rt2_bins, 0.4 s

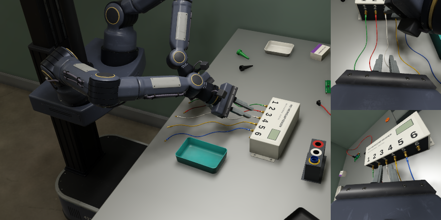R 704 -19 69, 77 34 -54, 0 -85 -53, 18. L 567 8 30, 71 -11 -69, -15 -99 0, 18. Camera 1182 -1253 1179, -43 65 -63, 87 48 -10

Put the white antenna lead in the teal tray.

0 128 128 128 128 128 128 213 129 128 121 128 128 128 212
